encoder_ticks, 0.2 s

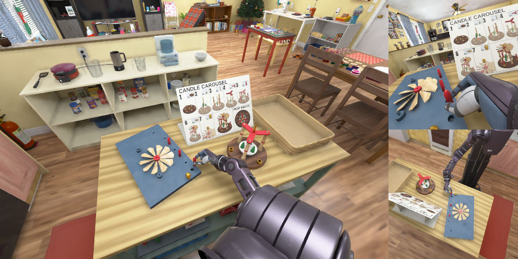R joints -18 20 29 101 63 -41 22, 411 -350 85, 53 59 -60, 74 -67 0, 3, tips 12 28 104, 13 49 105, 5 38 53, -8 35 47, -18 35 43. Torso joints 825. Base. Head -43 44. Camera 109 -60 690, 52 -49 -70, -69 -73 0
1839,2274,2379,3195,2769,1580,2295,3,12,28,104,13,49,105,5,38,53,-8,35,47,-18,35,43,825,0,0,2048,1555,2550

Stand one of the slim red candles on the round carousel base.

1846,2200,2426,3258,2602,1575,2431,0,14,42,100,15,36,100,5,38,53,-9,35,47,-18,34,43,825,0,0,2048,1555,2549
